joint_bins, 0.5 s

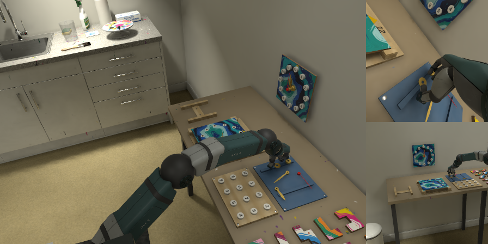R joints 77 48 58 36 -2, 238 -740 13, -1 0 -100, 26 -97 0, 21, tips 17 22 107, 17 72 108, 6 44 74. Torso joints 423. Base. Camera -409 -187 872, 77 -20 -61, -32 -94 -9

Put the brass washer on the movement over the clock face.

128 130 133 122 128 46 128 131 128 128 124 128 128 128 128 128 128 128 128
